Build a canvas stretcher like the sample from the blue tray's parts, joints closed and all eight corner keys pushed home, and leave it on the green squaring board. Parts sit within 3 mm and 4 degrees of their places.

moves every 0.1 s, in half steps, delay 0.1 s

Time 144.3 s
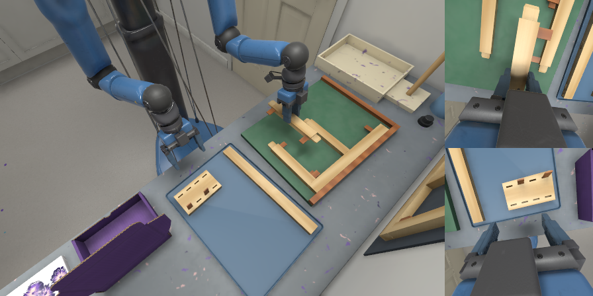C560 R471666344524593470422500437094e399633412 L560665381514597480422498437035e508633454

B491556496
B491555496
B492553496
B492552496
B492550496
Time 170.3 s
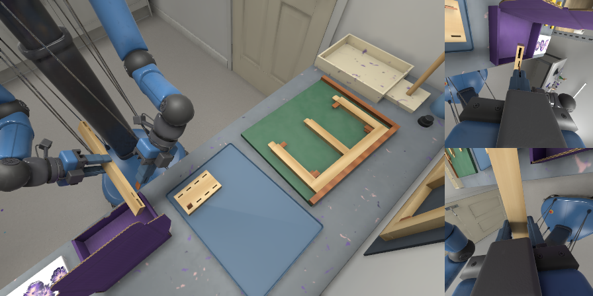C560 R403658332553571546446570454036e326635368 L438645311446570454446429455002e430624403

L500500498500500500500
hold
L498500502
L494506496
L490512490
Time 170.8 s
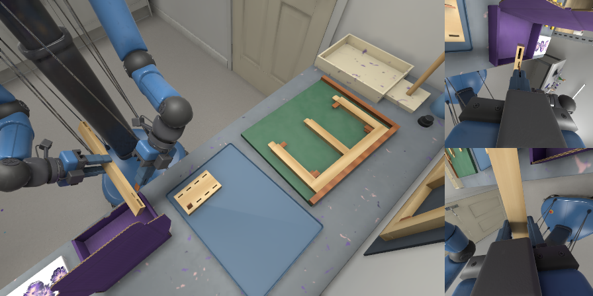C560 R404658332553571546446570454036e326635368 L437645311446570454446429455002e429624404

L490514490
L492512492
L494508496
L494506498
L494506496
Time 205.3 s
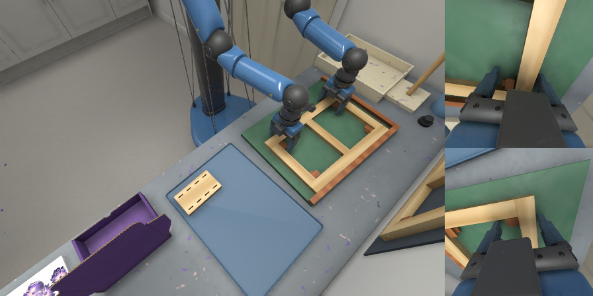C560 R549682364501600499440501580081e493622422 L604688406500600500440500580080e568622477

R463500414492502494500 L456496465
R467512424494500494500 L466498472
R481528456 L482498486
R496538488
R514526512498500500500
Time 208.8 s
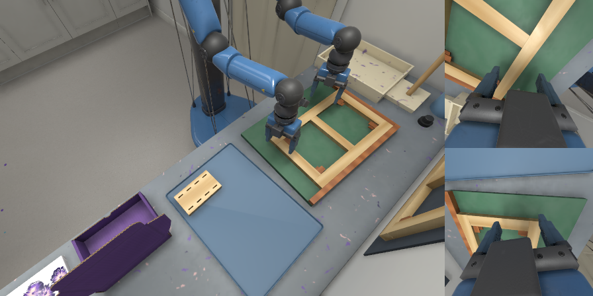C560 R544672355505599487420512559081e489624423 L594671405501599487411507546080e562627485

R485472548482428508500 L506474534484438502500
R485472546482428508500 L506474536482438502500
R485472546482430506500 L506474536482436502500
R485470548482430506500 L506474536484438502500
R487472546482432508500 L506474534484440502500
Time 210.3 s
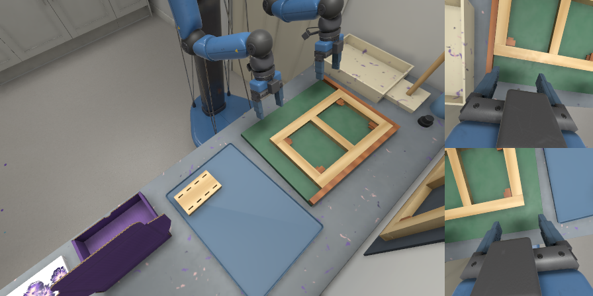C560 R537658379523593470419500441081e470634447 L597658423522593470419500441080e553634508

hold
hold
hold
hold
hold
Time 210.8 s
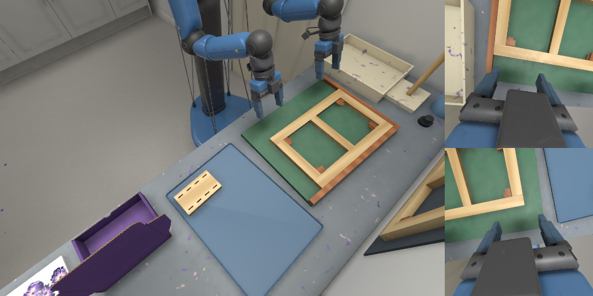C560 R537658379523593470419500441081e470634447 L597658423522593470419500441080e553634508

hold
hold
hold
hold
hold
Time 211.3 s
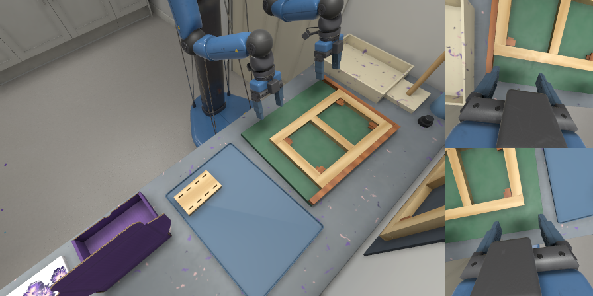C560 R537658379523593470419500441081e470634447 L597658423522593470419500441080e553634508

done
